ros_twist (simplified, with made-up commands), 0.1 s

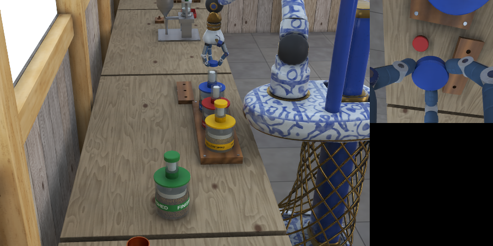R 314 -319 971, 0 -2 -100, 95 -32 1, 41, tips 0 -30 145, 24 14 145, -23 13 145. Base. Camera 525 1693 1749, -4 -88 -47, -100 4 0

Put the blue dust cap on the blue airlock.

twist: {linear: {x: 0.043, y: 0.236, z: 0.145}, angular: {x: 0.00, y: 0.00, z: 0.00}}
gripper: {position: 0.026}
thumb: {thumb_x: 0.000, thumb_y: 0.000, thumb_z: 0.000}
index: {index_x: 0.011, index_y: -0.003, index_z: 0.000}
middle: {middle_x: -0.009, middle_y: -0.003, middle_z: 0.001}
cmd_vel: {linear: {x: 0.000, y: 0.000}, angular: {z: 0.00}}
